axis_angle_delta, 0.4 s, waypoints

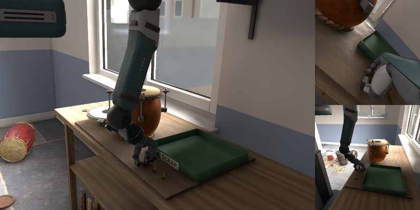R 422 33 790, 0 0 -100, 100 5 0, 2, tips 18 34 106, 18 58 108, 6 44 63. Camera -34 -671 1274, 55 78 -30, 82 -57 4

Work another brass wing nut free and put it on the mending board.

position: 0.0 0.0 0.0; gripper: 0.8; thumb: 0.0 -0.5 0.1; index: -0.1 0.4 0.0; middle: 0.0 0.0 0.0
